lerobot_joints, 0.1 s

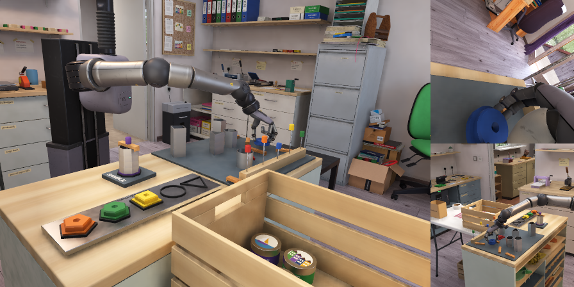R joints 98 5 67 53 -92 -46 39, 667 60 49, 0 0 -100, 96 27 0, 40, tips 12 12 104, 20 65 105, 5 65 105, -8 34 52. Torso joints 736. Base. Camera 810 -1016 340, -28 92 -28, 95 30 5
{"j1.pos": 98.4, "j2.pos": 5.0, "j3.pos": 66.7, "j4.pos": 52.6, "j5.pos": -91.9, "j6.pos": -46.4, "j7.pos": 38.8, "grip.pos": 50, "thumb_x.pos": 12.3, "thumb_y.pos": 12.3, "thumb_z.pos": 104.3, "index_x.pos": 20.4, "index_y.pos": 65.0, "index_z.pos": 105.2, "middle_x.pos": 4.8, "middle_y.pos": 65.1, "middle_z.pos": 104.9, "ring_x.pos": -8.1, "ring_y.pos": 34.1, "ring_z.pos": 51.8, "t1.pos": 735.9, "forward.pos": 0.0, "left.pos": 0.0, "turn_left.pos": 0.0}

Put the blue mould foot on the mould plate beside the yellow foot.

{"j1.pos": 105.6, "j2.pos": 12.6, "j3.pos": 67.2, "j4.pos": 63.2, "j5.pos": -92.8, "j6.pos": -51.4, "j7.pos": 44.8, "grip.pos": 32, "thumb_x.pos": 13.6, "thumb_y.pos": 33.2, "thumb_z.pos": 100.3, "index_x.pos": 19.0, "index_y.pos": 53.6, "index_z.pos": 103.1, "middle_x.pos": 4.9, "middle_y.pos": 55.5, "middle_z.pos": 102.6, "ring_x.pos": -8.1, "ring_y.pos": 34.0, "ring_z.pos": 51.0, "t1.pos": 736.6, "forward.pos": -0.1, "left.pos": -0.1, "turn_left.pos": 0.0}
